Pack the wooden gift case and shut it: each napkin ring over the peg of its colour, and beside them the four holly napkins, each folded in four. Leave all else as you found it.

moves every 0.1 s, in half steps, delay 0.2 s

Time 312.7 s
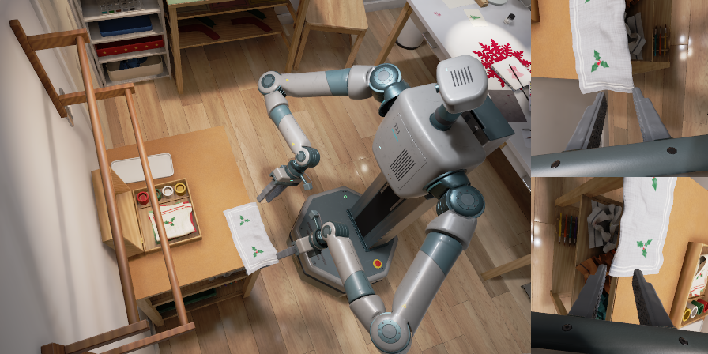C562 R542846409449581471423442472040e547794508 L560843354454589499579541546040e620762277

R512498500498496514505 L496488477533472485505
R512496500498496512500 L496486477533472485500
R512496500498496512500 L496486477531472487500
R512496502498498512500 L498486477531472487500e538486480
R512498502498498514505 L495486479533472485504
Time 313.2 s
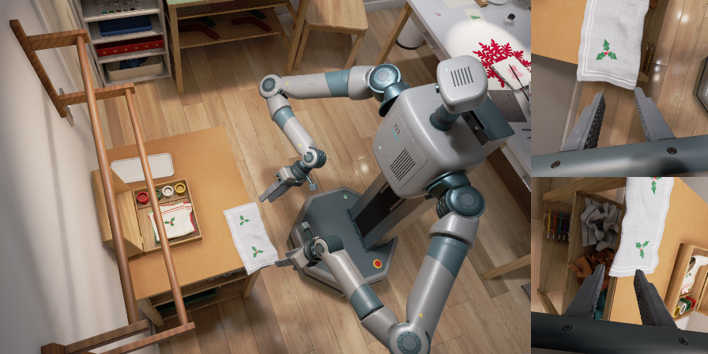C562 R544846409442576469430435471045e548797507 L559841348463592512570519569045e630760271

R512496502498498514500 L496486477533470485500
R512498502498498514500 L495486479533470485503
R512496502498498514500 L495486479531472485500
R512496502498498514505 L493486479531472485500
R512496502498496512500 L493488479533474485500
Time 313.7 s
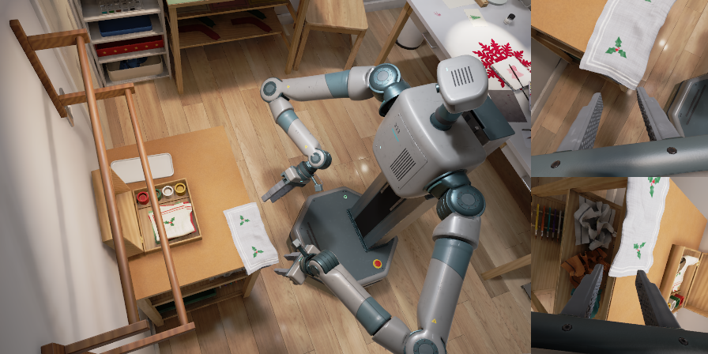C562 R546845410436569467437428471050e550800506 L557839343469591527554494584052e638758268

R510498502496496512500 L493494483535474486506
R508502501496496512500 L492502487535476486500
R508504501496498513506 L491510490537480486503
R506506501494498513500 L489518492537482486500
R508508501494498511503 L489522494539482486500
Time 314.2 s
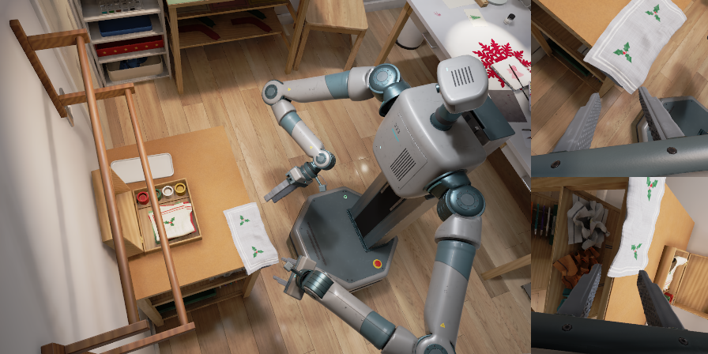C562 R548846410431563464444422471061e552803507 L556838340473586544536467587061e643760266

R506508501494496511500 L487522496539482484500
R508508501494496511503 L487522496539484484506
R506508501494496511500 L487522496539484486500
R508508503492498511503 L487522496539484486503
R508508503492498513500e509510508 L487520496539482486500
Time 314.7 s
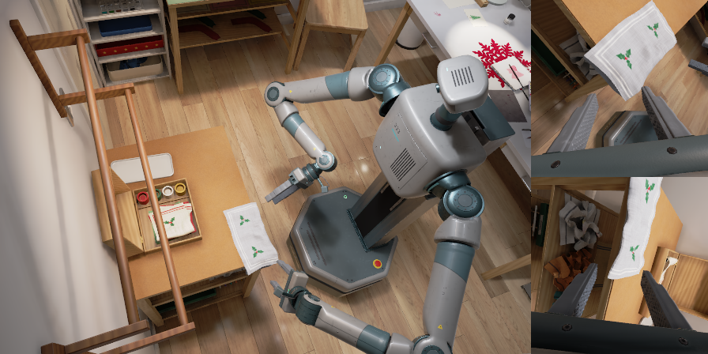C562 R549848409427555460452417474067e555806509 L553843338476573563521440577067e645769267

R508508501492498513503e509510506 L487520496539484484503
R508508501494496511500e509510506 L487520496539484484500
R508508501494496511503e511512508 L485520493539484486503
R508506503494496511500e513510508 L485520493539482486500
R508506501494498511503 L485520493539482486503
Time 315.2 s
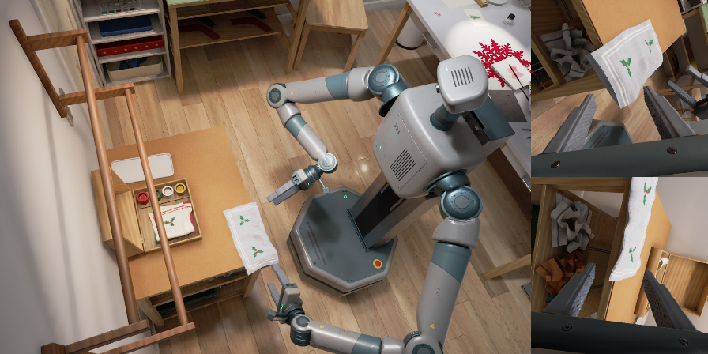C562 R551850410423546456460411477076e558809510 L549849337474554580503417556076e645780271

R508506501494498511500 L485520493537484486500
R508506501494498509500 L487516494533486487500
R506504501495498507500 L491512494524490490500
R502502502497498506500 L494506497515492494500
L498502500509496497500
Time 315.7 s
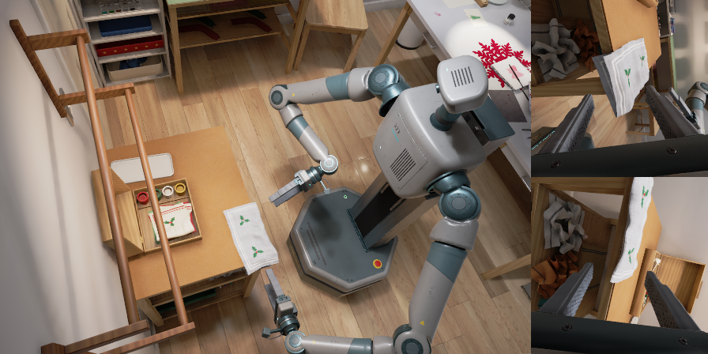C562 R552851409421539453466408480079e560811512 L546852335470537588491407536079e644791276

hold
hold
hold
hold
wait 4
L501500504
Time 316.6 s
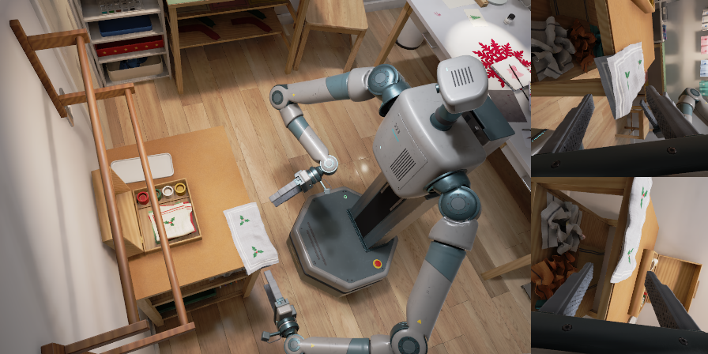C562 R552851410421538452468407480079e561811512 L546853335469534589489406532079e644793277

L501504508504500501503
L500512514508500503500
L501518516512500504500
L501522520513500504500
L501522520515500507500
L502524523515500507500
L503522521515500507500
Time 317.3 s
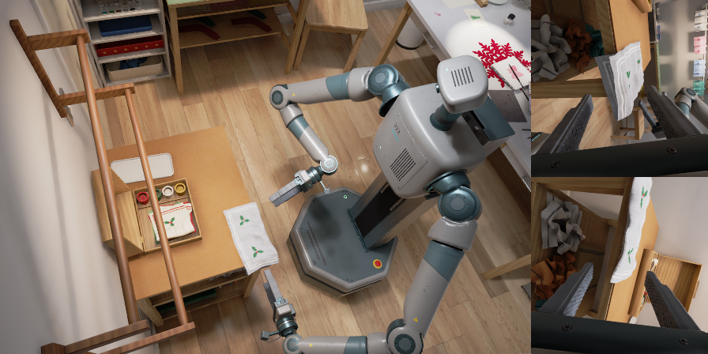C562 R552851410421538452468407480079e561811512 L546856338469527591491404526082e642799281

L501518516512500504500
L502512512508500503500
hold
hold
hold
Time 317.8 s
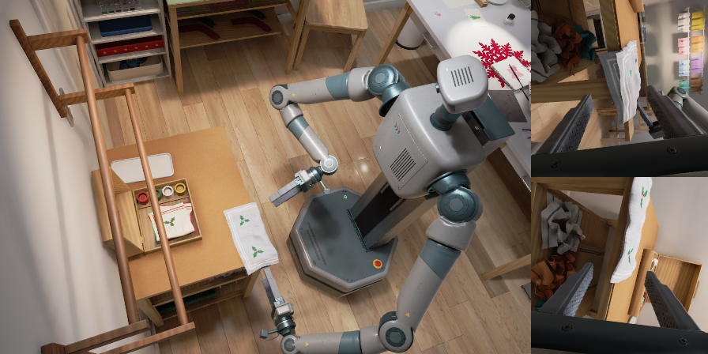C562 R552851410421538452468407480079e561811512 L546860341468518593494402517082e640805286

L499498506
L496498512
L494496521
L491494531
L490492537e487500504
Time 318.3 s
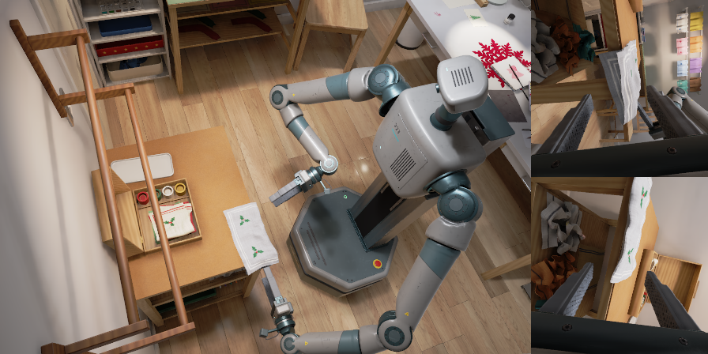C562 R552851410421538452468407480079e561811512 L545861343468518593495402517082e640805287

L487492540e487500506
L487492540e487500506
R502498500 L490494539
L493494531
L494496521
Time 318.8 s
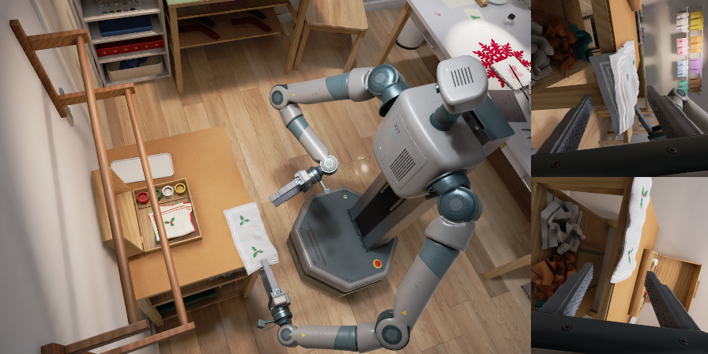C562 R552851410421538452468407480079e561811512 L543860350468518593495402517082e638805288

L498496514
L499498506500500500492
L502494500
L503492496500500500492
L503490496
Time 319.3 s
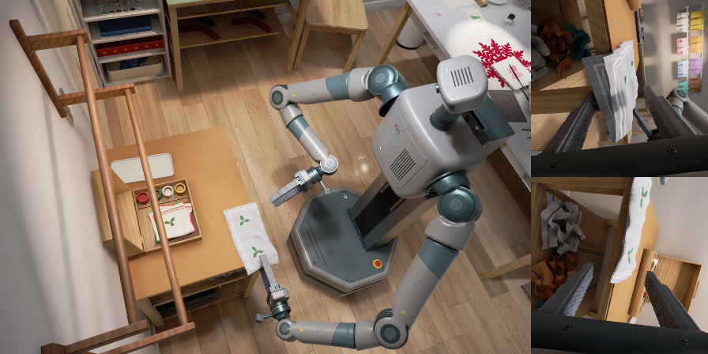C562 R552851410421538452468407480079e561811512 L542859353468518593495402517066e638805288

L503492496500500500492
L503494496
L503494496500500500492
L503496496
L502496498500500500492
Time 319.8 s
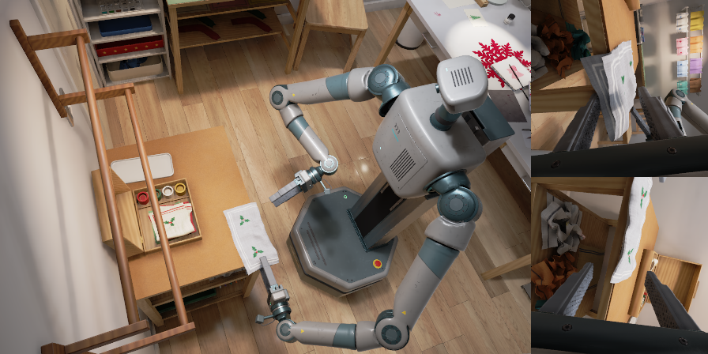C562 R552851410421538452468407480079e561811512 L542858352468518593494402517050e638805287

hold
L502498502500500500492
hold
L502498502500500500492
hold
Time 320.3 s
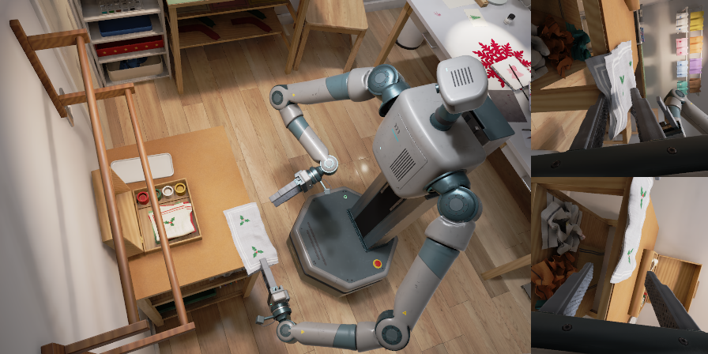C562 R552851410421538452468407480079e561811512 L542858352468518593494402517034e638805287

L502498500500500500492
hold
L502498500500500500492
hold
L502498502500500500496
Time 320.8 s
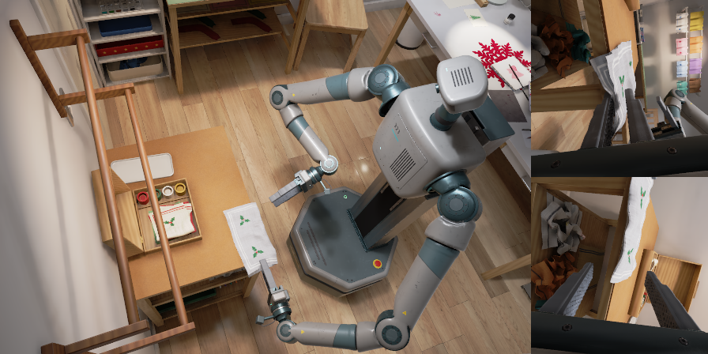C562 R552851410421538452468407480079e561811512 L542858352468517593494402516010e638805287

hold
L502498502500500500497
hold
hold
hold
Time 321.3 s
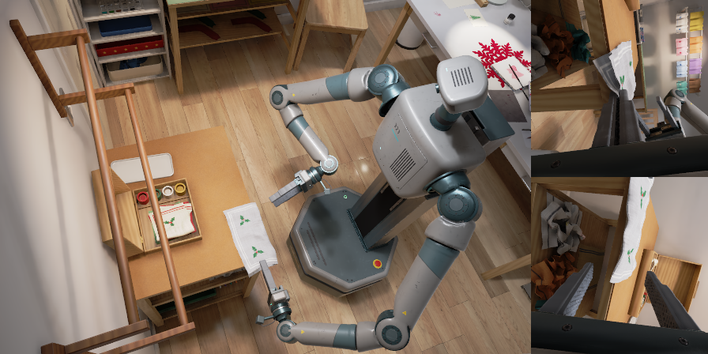C562 R552851410421538452468407480079e561811512 L542858352468517593494402516002e638805287

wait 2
L500494502496500499500
L500490502494500499500
L499480504487500496500
L499472506483500495500
L499464508475500492500
L499460508471500491500
L498458510467500489500
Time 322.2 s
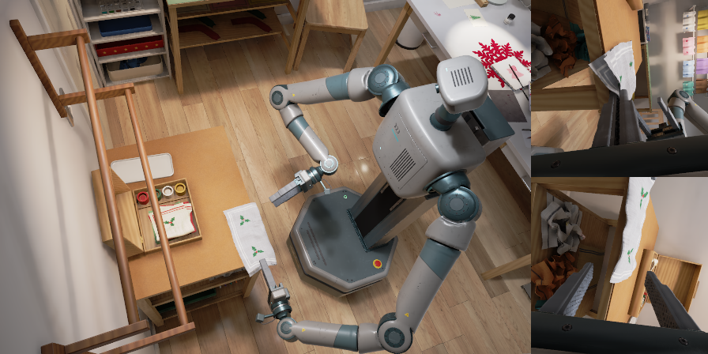C562 R552851409421538452468407480079e561811512 L542854352469527591491404526002e639798282

L496458512467500489500
L494460513465500488500
L493462517465500488500
L493464519463500488500
L494464521463500488500
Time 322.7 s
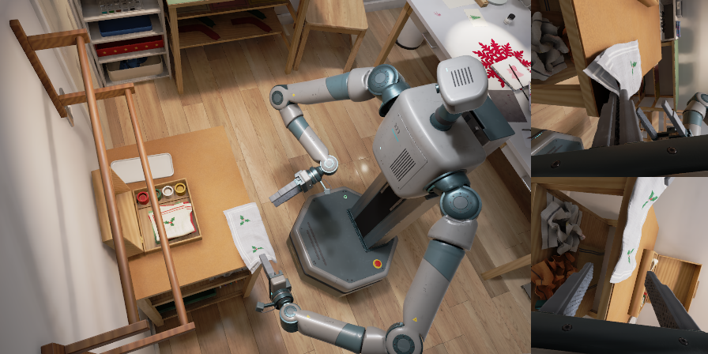C562 R552851409421538452468407480079e561811512 L541847355471548583484412545002e635781275

L492466523463500488500
L492468525463500488500e429394513
L489470527463500488500e423394524
L489472529463500488500e417394535
L489474531464500486500
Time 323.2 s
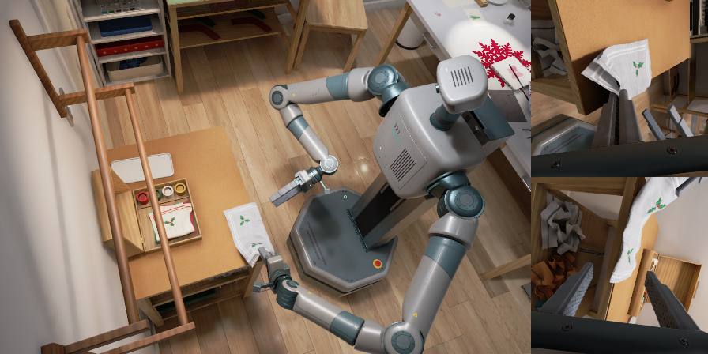C562 R552851409421538452468407480079e561811512 L539840359476570568477428566002e623760275

L491476531464500486500
L489476531463500488500
L489478533463500488500
L488482537465500488500
L488484538465500488500
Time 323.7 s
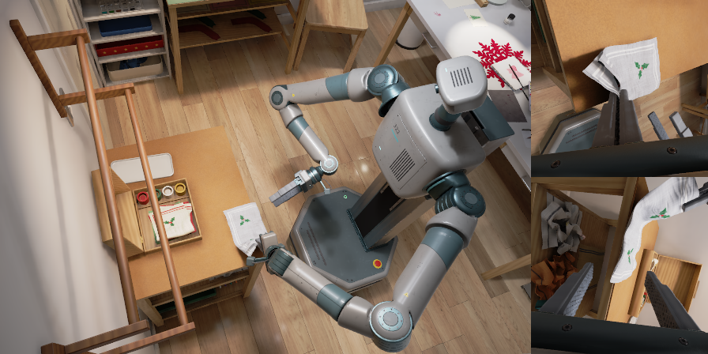C562 R552851410421538452468407480079e561812512 L536835365484587547472450582002e606740286

L488486538465500488500
L488488538463500488500
L486490538465500488500
L488494538465500490500
L487498540467500490500
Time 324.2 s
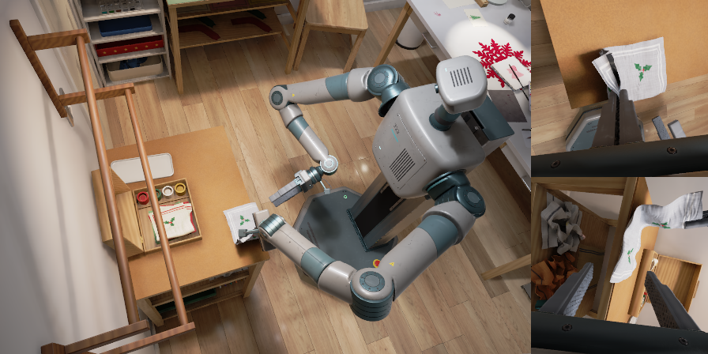C562 R552851410421538452468407480079e561812512 L533833373492597524468475591002e590727305

L487500540469500491500
L485502540469500489500
L485506540471500491500
L485510540471500491500
L488514538473500491500
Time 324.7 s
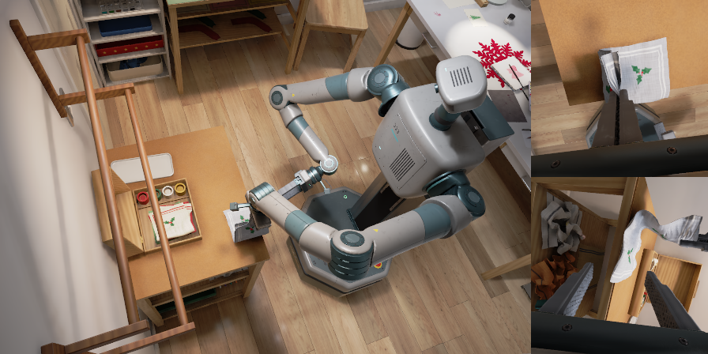C562 R552851410421538452468407480079e561812512 L530833382500600501468499595002e579724328

L488516537473500491500
L488518537475500492500
L488522535477500494500e474544597
L489526533479500494500e478562584
L491532529479500494500e484576572
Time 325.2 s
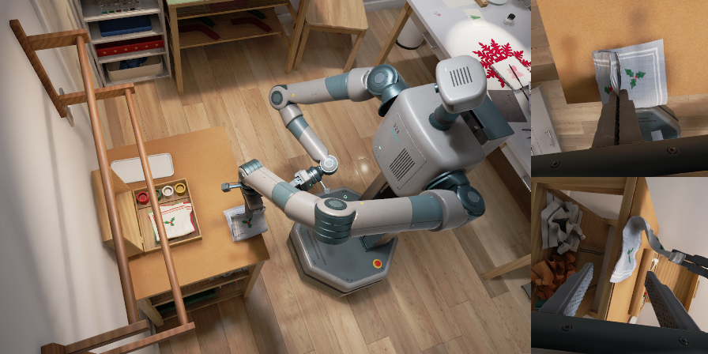C562 R552851410421538452468407480079e561812512 L526837390507598480468521592002e572729349

L491534527481500495500e489580567
Re498498500 L492538523485500495500e492584558
L493540519488500498500e496582546
L494540513490500498500e500582538
L496538510492500499500e506572527
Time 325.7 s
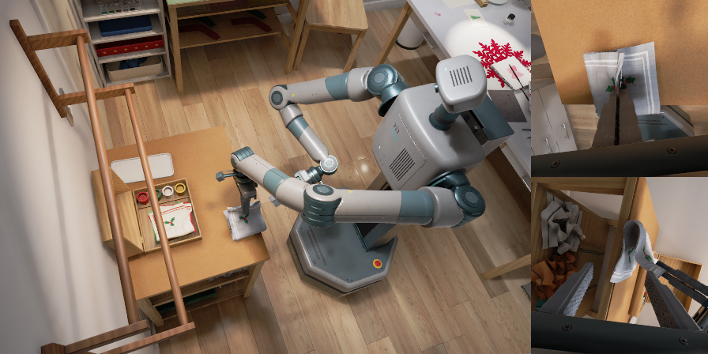C562 R552851410421538452468407480079e561811512 L524844396511594469469533589002e570744362

L499530506
L502520502
L502510500
hold
hold
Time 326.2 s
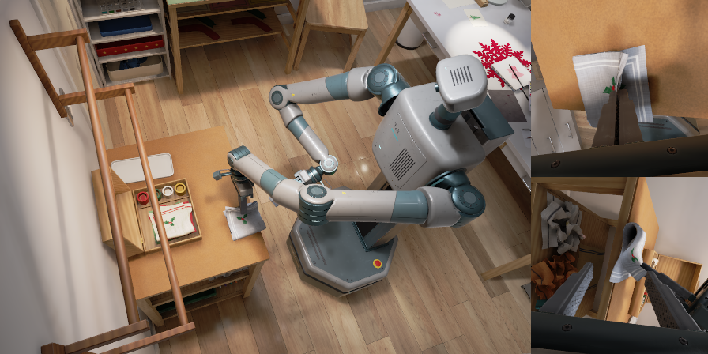C562 R552851410421538452468407480079e561811512 L523851398512593465470537588002e570754366

hold
hold
hold
hold
L503496496
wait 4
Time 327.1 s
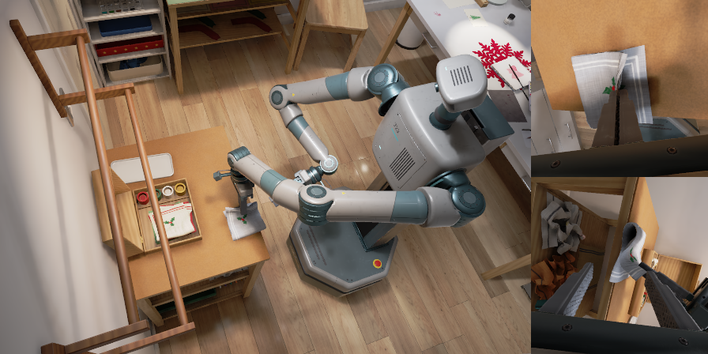C562 R552851410421538452468407480079e561811512 L523851397512593465469537588002e570754366

L502500498498500500500
L503502496
L505506497496500499500
L503508494494500499500
L503510494494502499500
L503510492494502497500
L503508494494500499500
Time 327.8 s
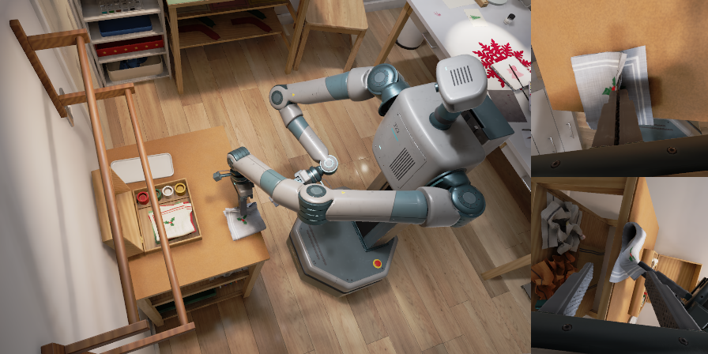C562 R552851410421538452468407480079e561811512 L523852397513592463470539587002e570756368

L505506495496500499516e502522511
hold
hold
hold
hold
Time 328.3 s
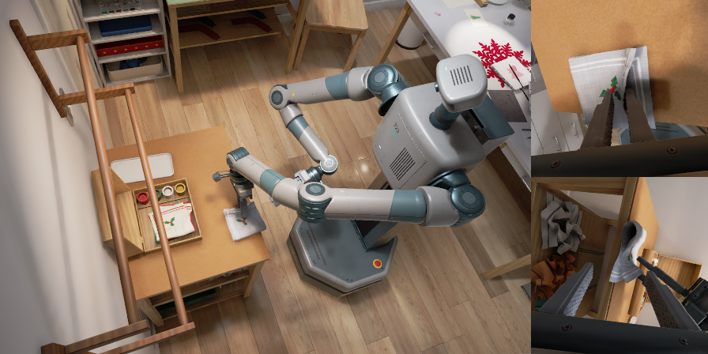C562 R552851410421538452468407480079e561811512 L523854396514591460471542586018e571758369

hold
L502498502
L499496508502500500500
L497496516506500501500
L494494521508500503500
L494494525510500504500
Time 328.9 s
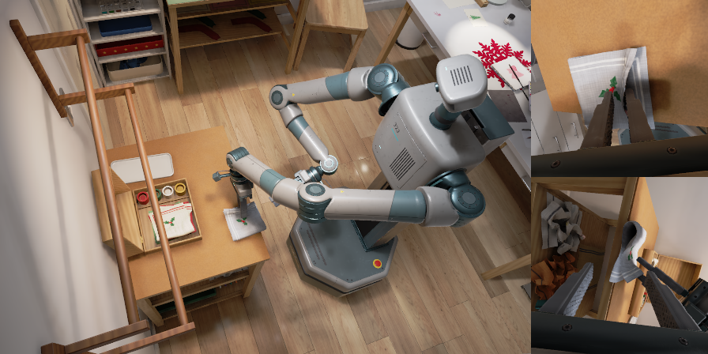C562 R552851410421538452468407480079e561811512 L523854397514591461471542586018e571758370

L493494529510500504500
L493492529510500504500
L491490529510500504503
L492480525510500504500
L495470519512500504500
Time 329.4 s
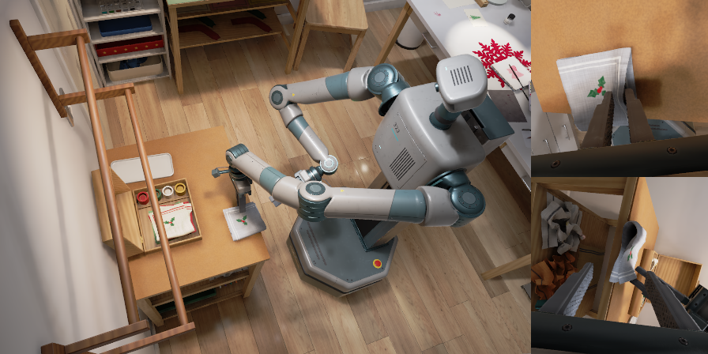C562 R552851410421538452468407480079e561811512 L521853404511594467470534589021e571758371

L496458513513500504500
L497448506515500505504
L501444492517502505500
L506442475519506505503
L512442451521512506500
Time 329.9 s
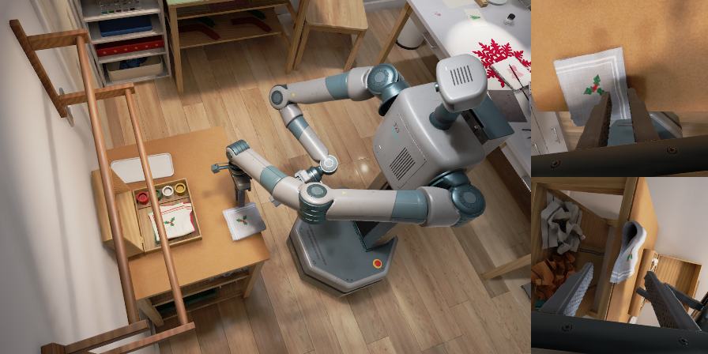C562 R552851410421538452468407481079e561811512 L519844405508597477469524592028e570751364

L518442430522516504500
L522444416524518504500
L525446409524520502506
L526446407524520502500
L526444405524520502500
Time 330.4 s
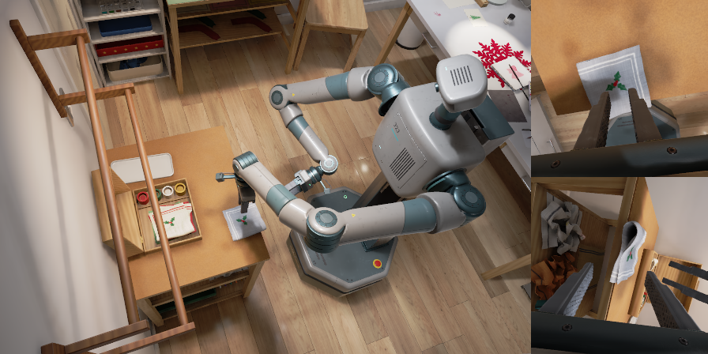C562 R552851410421538452468407480079e561811512 L522833392503600491479510597034e574742337

L526444405524520502500
L526444405524520504505
L526446407524520504500
L525450413522520504500
L522460431518516501500
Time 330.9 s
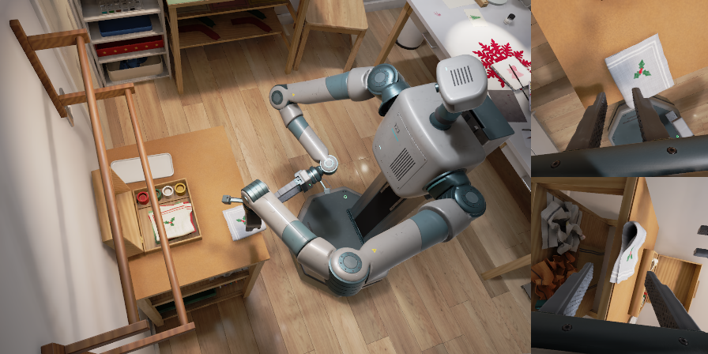C562 R552851410421538452468407480079e561811512 L527822373500600508494492599039e587738309

L516470452514512500500
L511484473
hold
L503496496
hold
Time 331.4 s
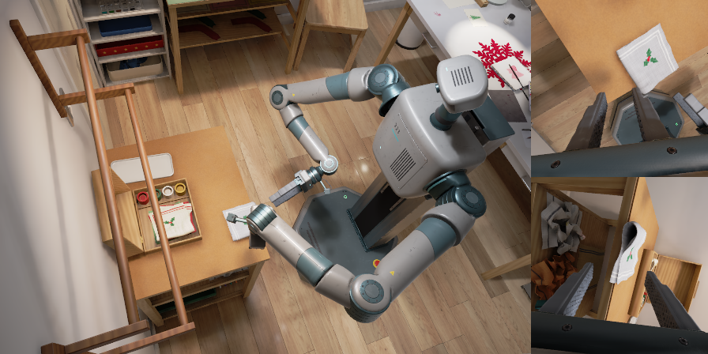C562 R552851410421538452468407480079e561811512 L530817362500598517502483598039e595738297

hold
R500500498498500502500 L507496495
R499504494497500504500 L514494490
R496510485497502508500 L523490482
R493514479494502509500 L533488473
R490516474494504513500 L540484466
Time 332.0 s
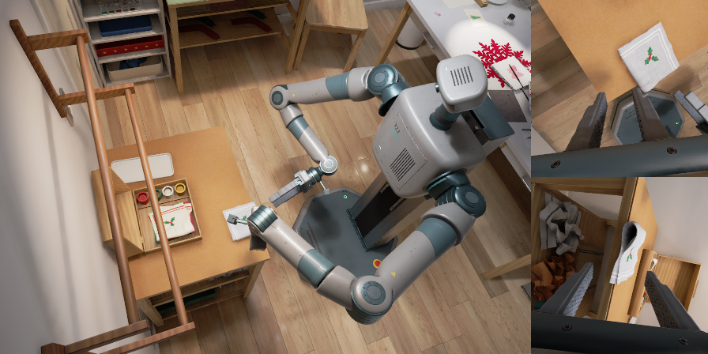C562 R551852409420536452469407482079e561812511 L531816361501599517502483598039e596737296

R488518472492504513503 L545484461
R489518470491504515500 L545482461e538486464
R488518472492502513500 L545482461
R484514473494502511500e503514468 L545482461
R480510476494504509500e501508470 L545482461
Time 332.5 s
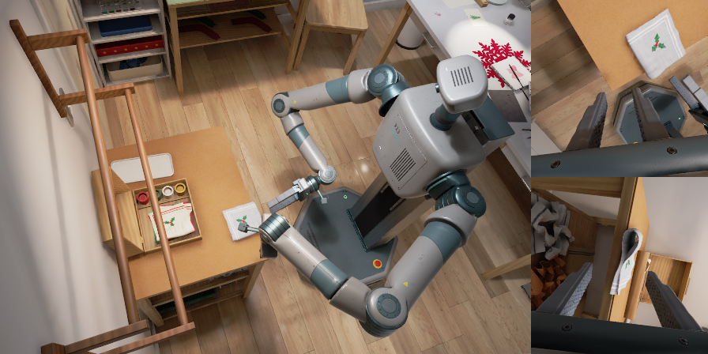C562 R549856403416525453478403488082e564818505 L540813353500599517502483598039e605735288

R475506478497506508500e497504471 L545482461
R471504481497506506500e496502475 L545482461
R466500482497506504500 L545482461
R466500482499506504500 L545482463
R466500482500506502500 L544484465
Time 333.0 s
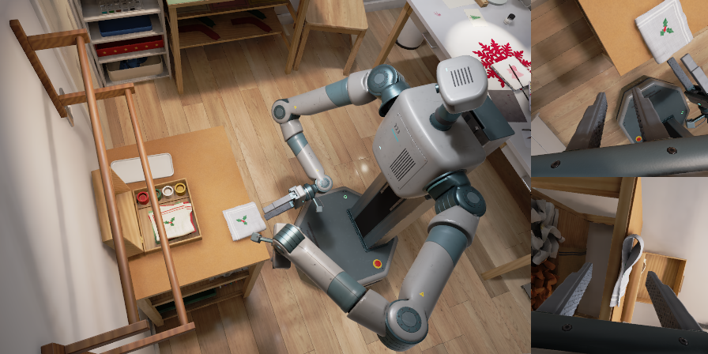C562 R543858398413519455483402491082e564819499 L549809345500598517502483598039e614733280

R468500485500506502500 L542484466
R476498488 L533486471
R483498491 L524490480
R490498496498502502500 L514494490
R496498499498502500492
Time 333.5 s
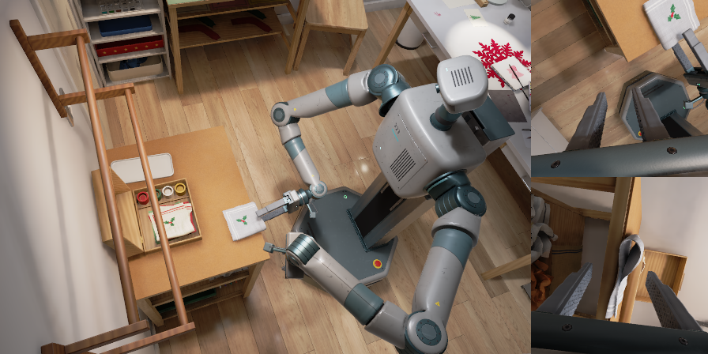C562 R537858394411518458484402492082e563819496 L557807337500598517502483598039e623732274

R502498502
R504496503500500500492
R506496503
R506496503500500500492
R508498503500500500500
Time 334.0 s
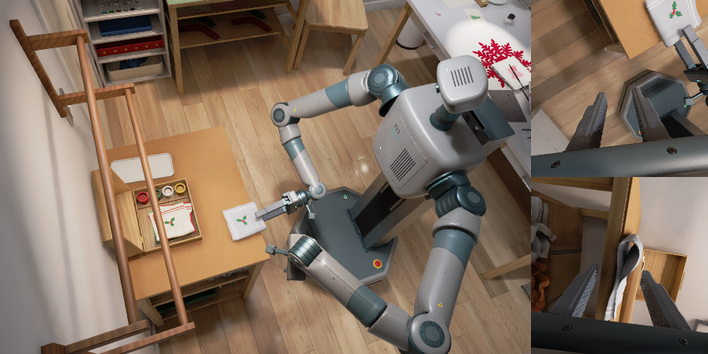C562 R537858394411518458484402493058e563819496 L557807337501598517502483598039e624732274

R506498503500500500492
hold
R502498502500500500492
hold
R502498502500500500492
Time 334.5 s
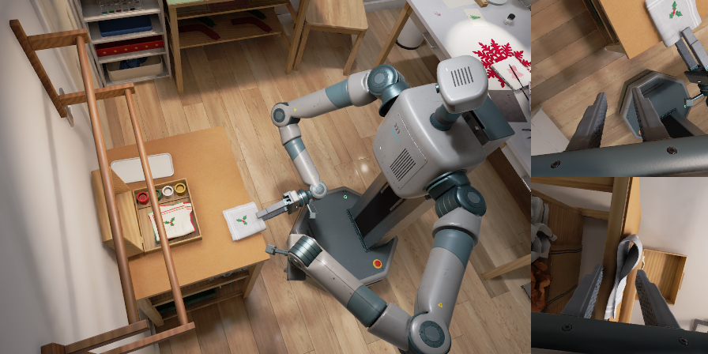C562 R537858395411518458484402493042e563820496 L557807337501598517502483598039e624732274

hold
R502498502500500502492
hold
R502498500500500500492
hold
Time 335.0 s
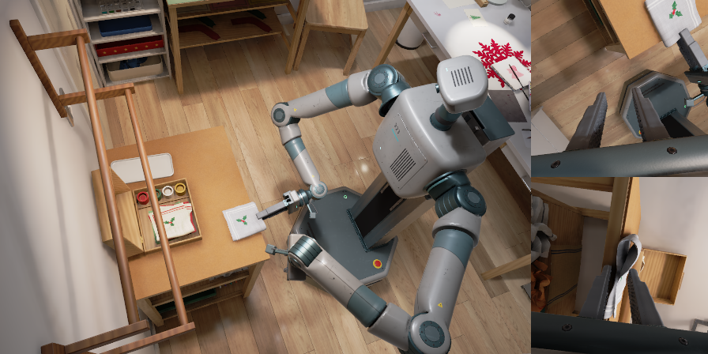C562 R537858395411517459484402493026e563820496 L557807337501598517502483598039e624732274

R502498500500500500492
Re493496495
R502498502500500500496
R500498502
R500498502500500500497
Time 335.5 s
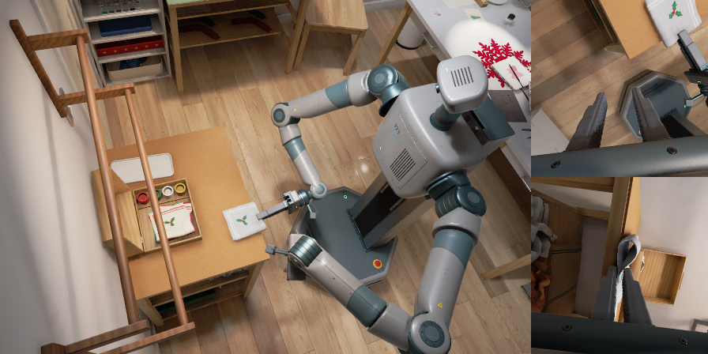C562 R537858395411518459484402492003e563819495 L557807337501598517502483598039e624732274

hold
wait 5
L501498504
hold
hold
hold
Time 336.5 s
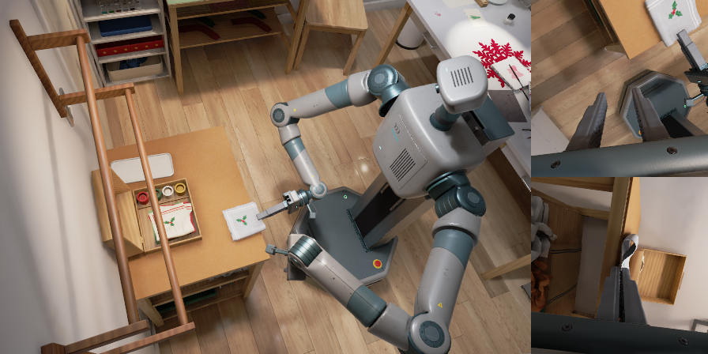C562 R537858395411518459484402492003e563819495 L557807337501598517502483598039e624732274

hold
R502496500501500496500
R500494500504500488500
R498488500508500479500
R498482500511500469500
R498478500512500462500
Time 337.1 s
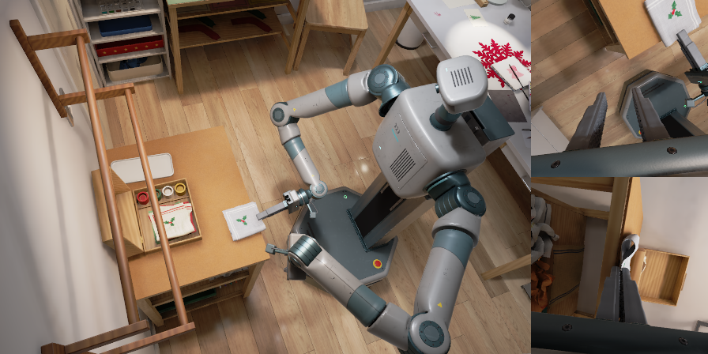C562 R537857395412526459477403490003e562818496 L557807337501598517502483598039e624732274

R498476500513500458500e463456502
R498476500513500458500e460450499
R498476502515500458500
R496474499515500456500
R494470499515500456500
